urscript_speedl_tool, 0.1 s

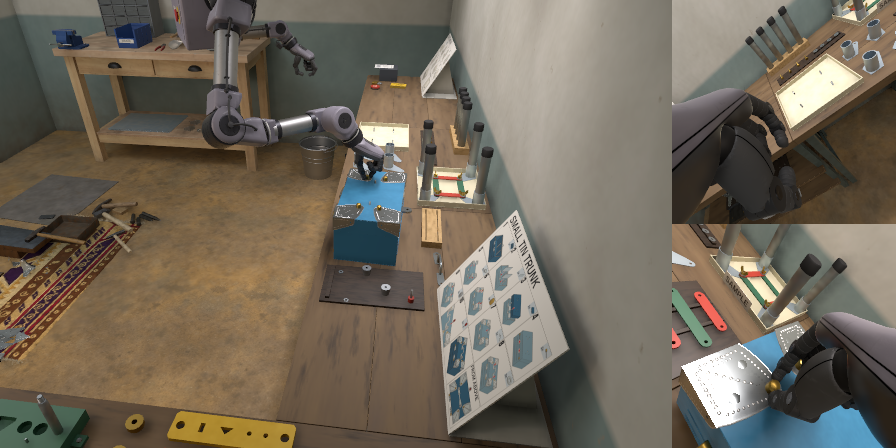R 103 661 1287, 0 100 0, 96 0 28, 2, tips 14 33 125, 21 57 126, 5 43 74, -11 40 65, -27 37 59. L -131 581 2096, 5 100 0, -99 5 13, 11, tips 16 -28 108, 22 -65 110, 5 -43 74, -11 -40 66, -27 -38 59. Base. Camera 1623, 0 55 84, 100 0 0

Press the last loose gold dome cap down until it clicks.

speedl(in_tool([0.000, 0.000, 0.000, 0.00, 0.00, 0.00]), a=5) # right
rq_move(255) # right
set_thumb([0.000, 0.000, 0.000]) # right
set_index([0.000, 0.000, 0.000]) # right
set_middle([0.000, 0.000, 0.000]) # right
set_ring([0.000, 0.000, 0.000]) # right
set_little([0.000, 0.000, 0.000]) # right
speedl(in_tool([0.000, 0.000, 0.000, 0.00, 0.00, 0.00]), a=5) # left
rq_move(225) # left
set_thumb([0.000, 0.000, 0.000]) # left
set_index([0.000, 0.000, 0.000]) # left
set_middle([0.000, 0.000, 0.000]) # left
set_ring([0.000, 0.000, 0.000]) # left
set_little([0.000, 0.000, 0.000]) # left
set_base([0.000, 0.000, 0.00])
